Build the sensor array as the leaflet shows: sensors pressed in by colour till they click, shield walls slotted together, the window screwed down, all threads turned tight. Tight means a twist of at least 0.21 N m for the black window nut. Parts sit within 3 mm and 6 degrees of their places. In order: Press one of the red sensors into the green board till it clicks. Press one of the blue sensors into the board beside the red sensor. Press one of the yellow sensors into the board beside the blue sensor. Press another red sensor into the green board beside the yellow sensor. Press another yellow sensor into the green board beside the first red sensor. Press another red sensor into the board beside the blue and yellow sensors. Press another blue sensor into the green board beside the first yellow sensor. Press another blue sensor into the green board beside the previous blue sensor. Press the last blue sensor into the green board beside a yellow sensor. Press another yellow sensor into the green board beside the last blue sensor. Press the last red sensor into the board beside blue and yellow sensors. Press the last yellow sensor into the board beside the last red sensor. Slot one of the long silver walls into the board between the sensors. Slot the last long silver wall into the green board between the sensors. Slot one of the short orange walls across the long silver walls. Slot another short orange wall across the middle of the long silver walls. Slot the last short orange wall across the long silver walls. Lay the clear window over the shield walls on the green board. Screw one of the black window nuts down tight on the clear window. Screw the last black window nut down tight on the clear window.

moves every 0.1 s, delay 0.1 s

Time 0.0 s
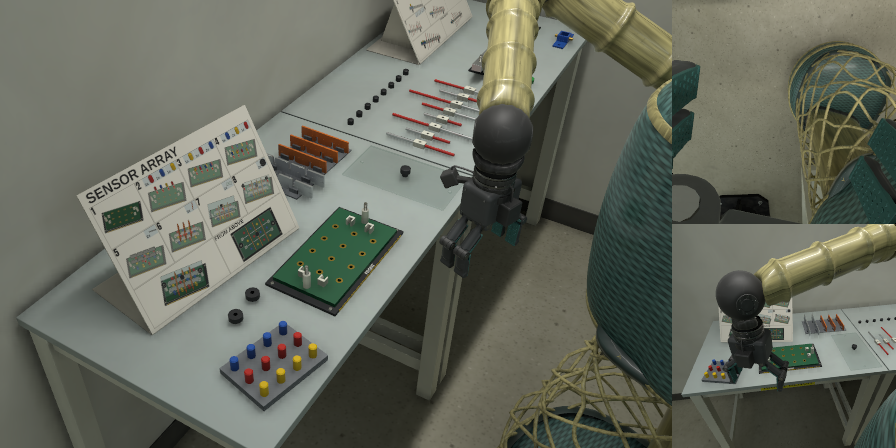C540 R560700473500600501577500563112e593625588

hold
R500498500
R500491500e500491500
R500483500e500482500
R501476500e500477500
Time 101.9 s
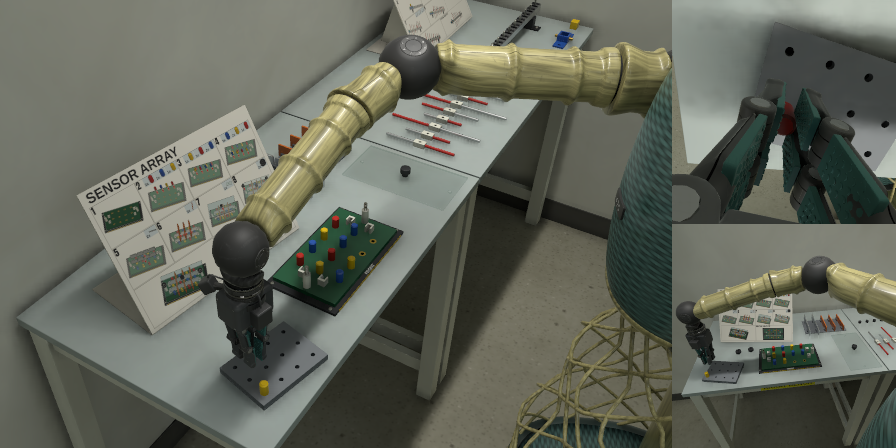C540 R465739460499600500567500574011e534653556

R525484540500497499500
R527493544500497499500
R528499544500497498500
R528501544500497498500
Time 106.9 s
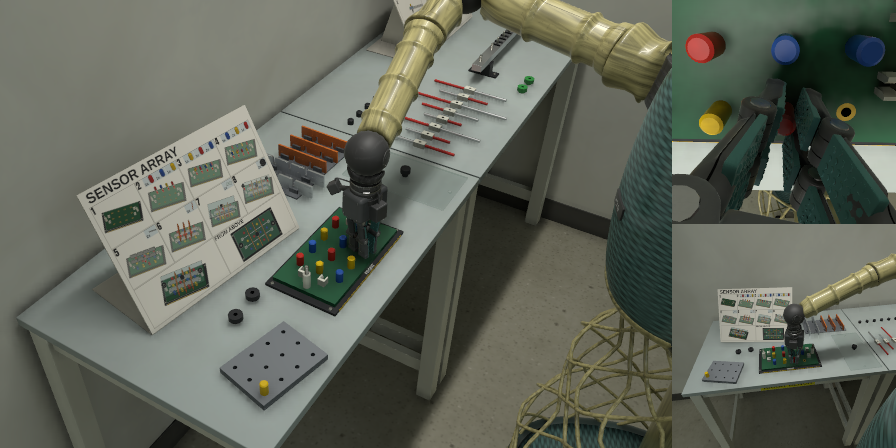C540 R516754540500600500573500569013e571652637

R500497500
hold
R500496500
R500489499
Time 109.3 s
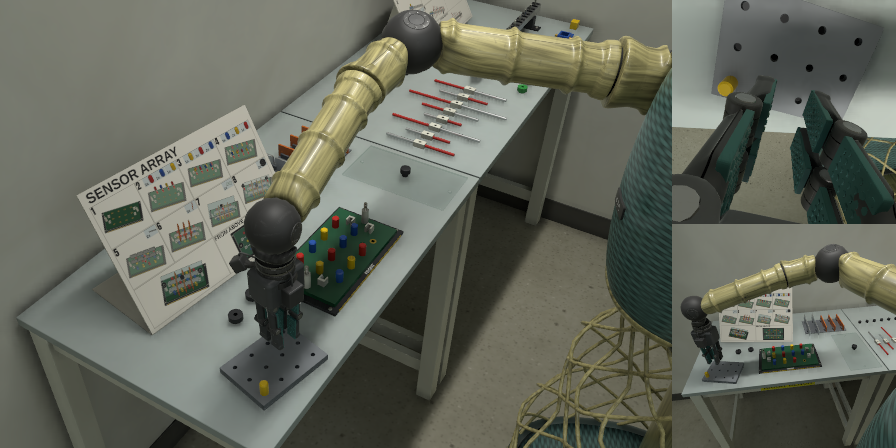C540 R474736457501600501569499572024e534651558

R484518469
R492519484
R497514496499500501500
hold
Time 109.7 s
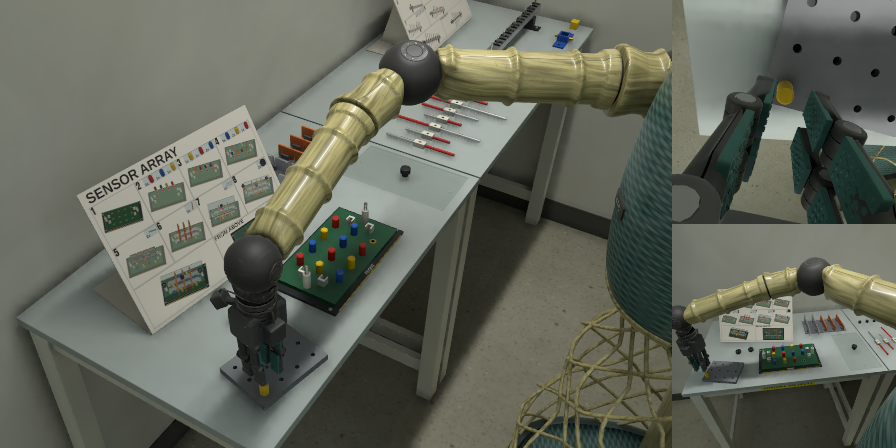C540 R470743449501600500569499572024e533657547

hold
hold
hold
hold
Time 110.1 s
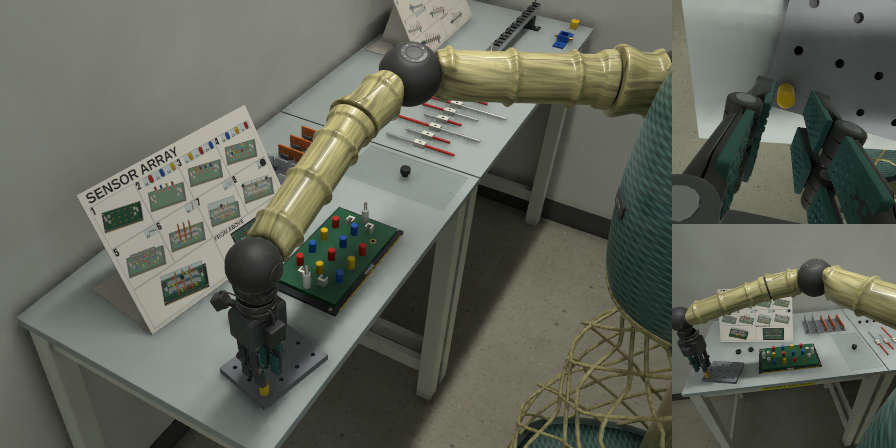C540 R470743449500600500569500572024e533658547

hold
R501501501
R501501501
R500500501
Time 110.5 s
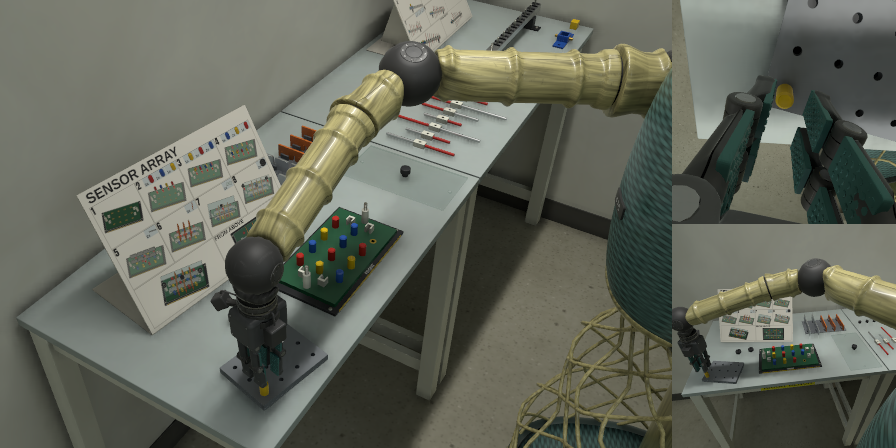C540 R470743449500600500569500572024e533658548

hold
hold
R500506500
R500512501
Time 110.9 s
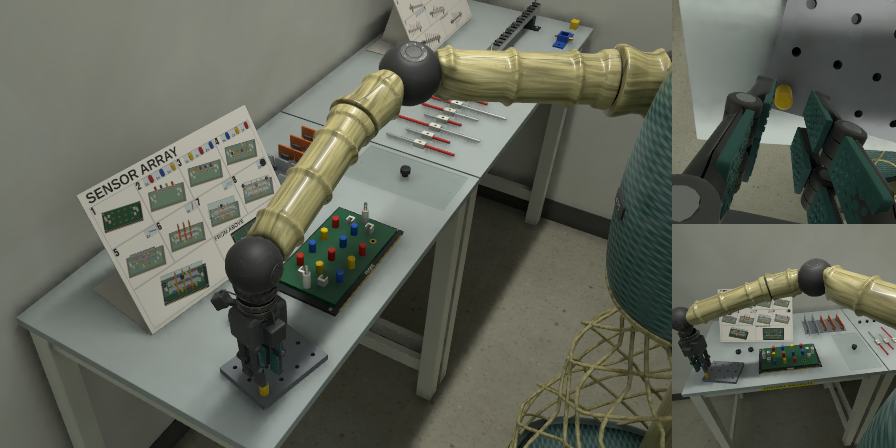C540 R470743449500600500569500572024e533658548

R500519501
R499521500
R500519499
R501514499
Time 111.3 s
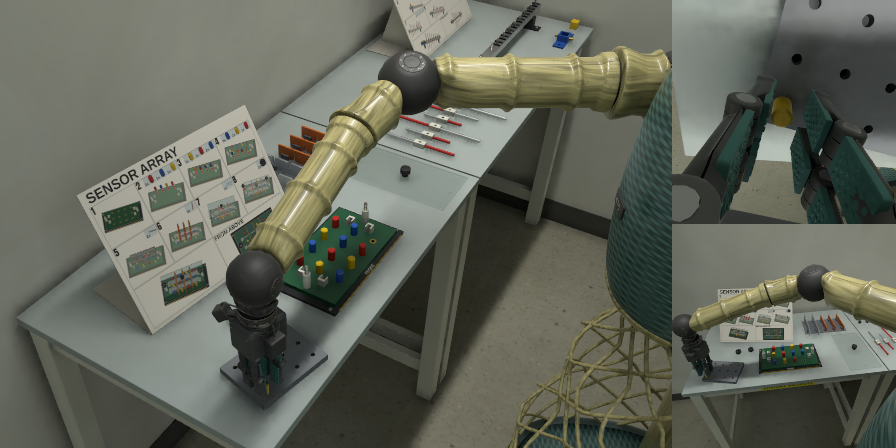C540 R470753449500600500569500572024e533663547

R501507500
R500502501
hold
R500500500500500500476
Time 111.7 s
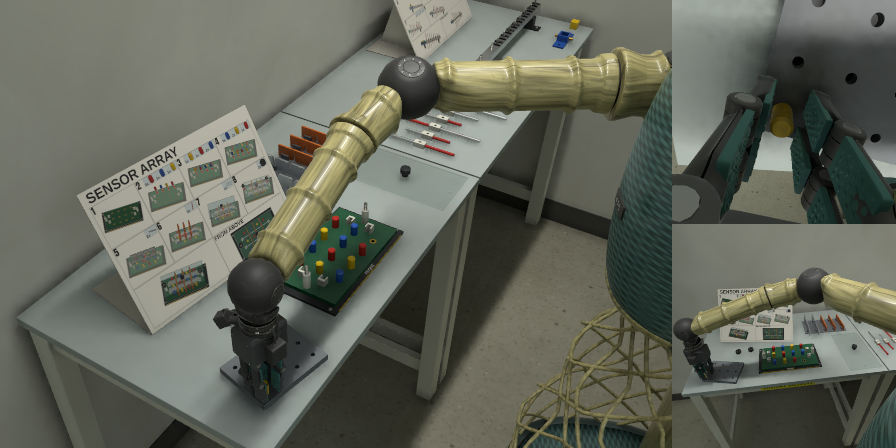C540 R470755450500600500569500572024e533664547

hold
hold
hold
hold
hold
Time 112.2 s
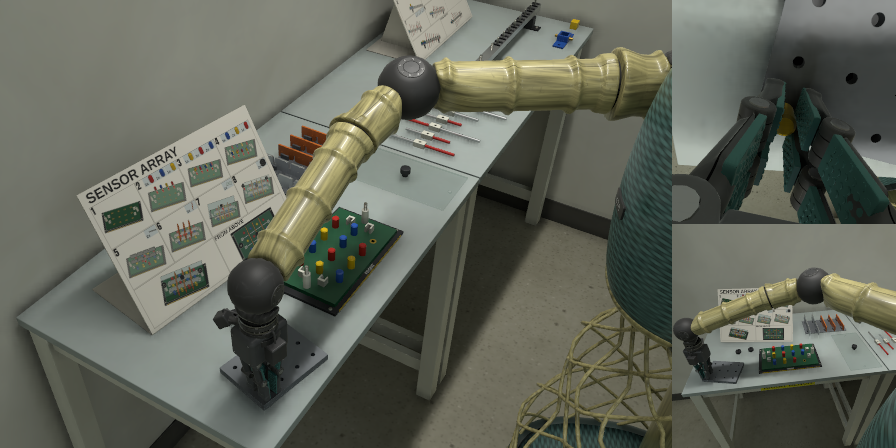C540 R470755449500600500569500572011e533664547

hold
hold
R500500499
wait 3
R501492500
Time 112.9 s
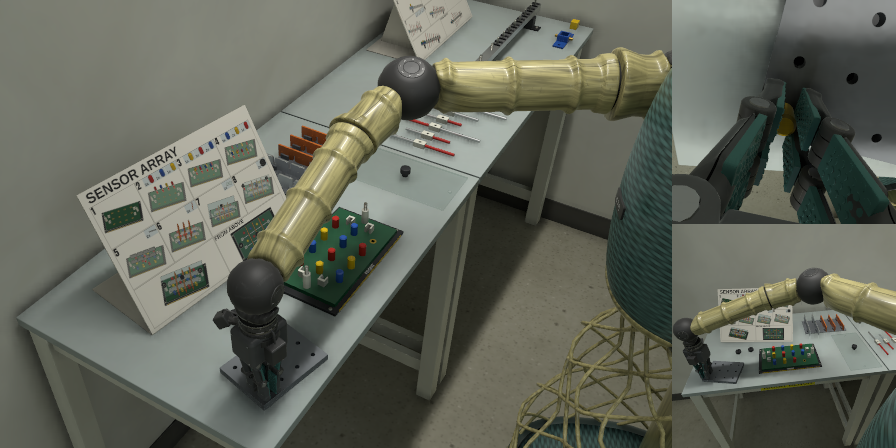C540 R470755449500600500569500572011e533664546

R501482500500499500500
R502468503500497500500
R505460508500494500500
R510463521500491500500
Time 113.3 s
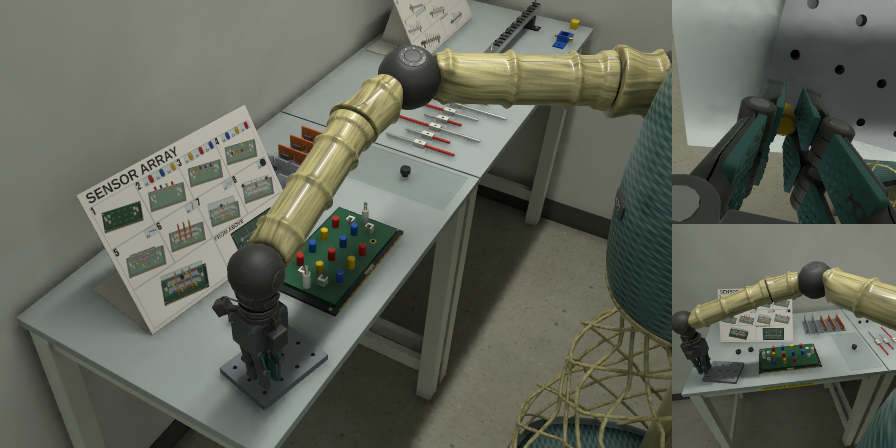C540 R471742451500600500566500575011e534657550

R517473535500490499500
R521485544500489499500
R524494547500488499500
R525499548501488499500
